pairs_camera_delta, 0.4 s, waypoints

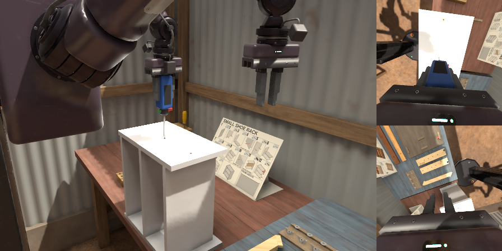R 175 -57 626, -1 95 32, -95 9 -31, 20. L -79 -96 906, -2 94 33, 79 -18 58, 42. Base. Camera 711, 1 -95 -31

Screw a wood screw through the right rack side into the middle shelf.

R: position x=+2 y=+0 z=+2 rotation rx=-0.1 ry=+0.0 rz=+0.0 | L: position x=+2 y=-23 z=-6 rotation rx=-0.4 ry=+1.6 rz=+0.2 grip=-10 | base forward=+0 left=+0 turn_left=+0.0
